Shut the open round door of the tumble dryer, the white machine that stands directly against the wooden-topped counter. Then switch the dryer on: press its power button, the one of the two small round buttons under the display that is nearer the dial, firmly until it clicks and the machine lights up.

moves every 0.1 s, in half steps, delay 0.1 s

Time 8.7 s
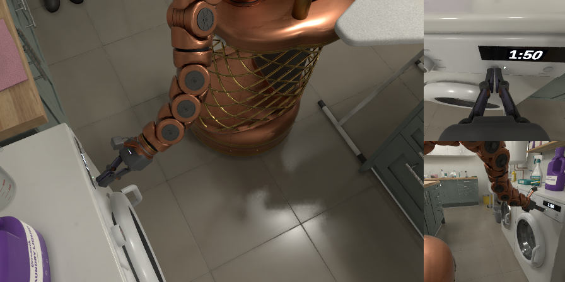C564 R434730334425544451445500584011e488655405

R567492535518488471540
R571494534520486471540
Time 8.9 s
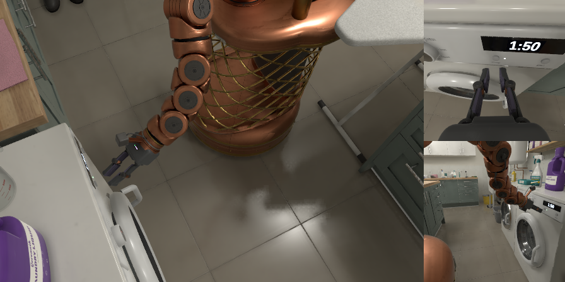C564 R441729338431554451442500582030e486649410

R569490534522486471540
R566492533523486473540
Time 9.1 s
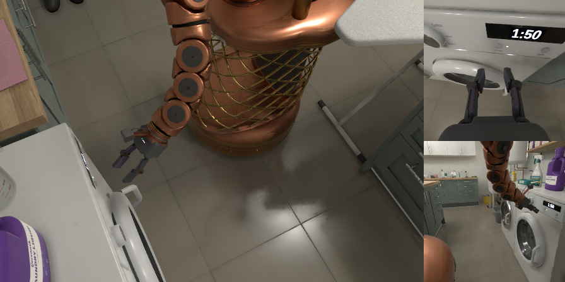C564 R448728341439563452438500579048e485643413

R553492525518490478540
R537496519513492483535
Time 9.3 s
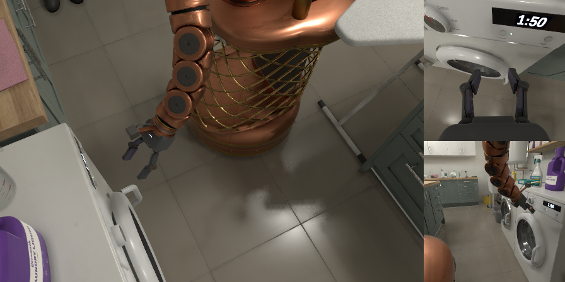C564 R455727345447572455435500576065e485638415

R521496510
hold
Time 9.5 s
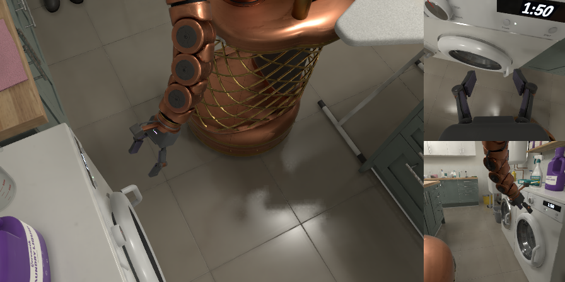C564 R458727346452576456433500574083e485636416

hold
hold
